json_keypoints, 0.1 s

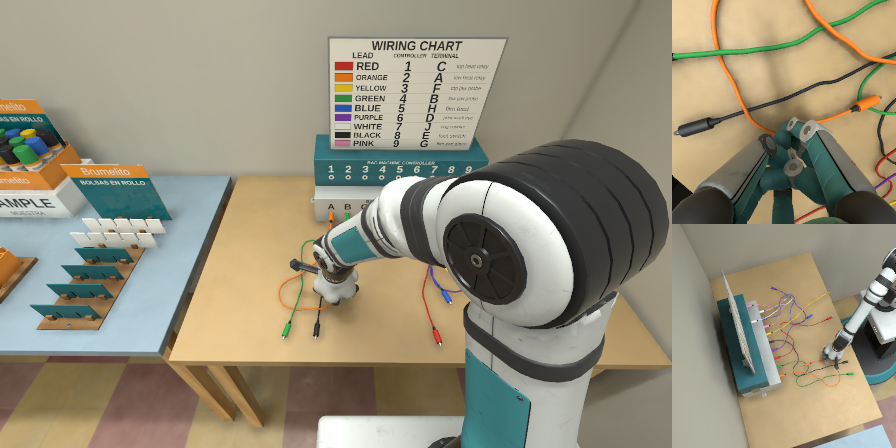R 457 188 864, 21 0 -98, 30 -95 6, 15, tips 0 24 105, 9 -4 147, 5 10 148, 5 -10 126, 23 9 79. Base. Head 0 45. Camera 23 188 1557, 71 0 -71, 0 -100 0
{"arm": {"points": [431.2, 187.7, 981.0, 451.3, 204.2, 862.6, 461.7, 171.1, 864.8], "thumb": [0.0, 24.0, 105.4], "index": [8.6, -4.2, 147.1], "middle": [4.6, 10.1, 148.1], "ring": [4.8, -9.8, 126.1], "little": [23.1, 9.2, 79.5]}, "base": [0.0, 0.0, 0.000], "head": [0.001, 0.785]}

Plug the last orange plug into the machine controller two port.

{"arm": {"points": [435.4, 187.2, 981.0, 454.6, 206.8, 862.4, 466.9, 167.6, 865.1], "thumb": [0.0, 27.3, 98.5], "index": [6.9, -1.6, 145.9], "middle": [4.6, 6.7, 146.0], "ring": [11.8, -16.7, 113.8], "little": [20.0, 7.0, 92.5]}}
